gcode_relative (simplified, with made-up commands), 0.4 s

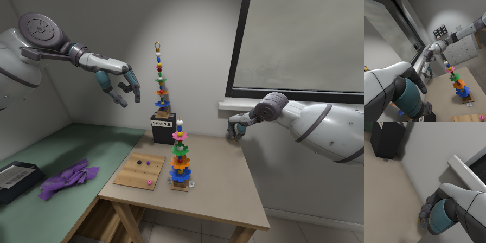R 828 -176 873, 8 -10 -99, 84 55 1, 0, tips 22 48 153, 34 66 154, 9 64 154. L 636 267 1122, 10 -27 -96, -33 90 -29, 13, tips 21 -34 153, 23 -82 155, 8 -54 93. Base. Head 10 30. Camera 263 15 1270, 85 15 -50, 17 -99 0

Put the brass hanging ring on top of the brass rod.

T1 G91 G1 X-50.7 Y48.1 Z67.4 A0.6 B-0.7 C11.2 S0.0
T1 M100 (thumb) 0.9 3.0 -1.2
T1 M100 (index) -0.5 -1.8 -0.2
T1 M100 (middle) -0.6 -1.2 0.4
T2 G91 G1 X0.0 Y0.0 Z0.0 A0.0 B0.0 C0.0 S13.5
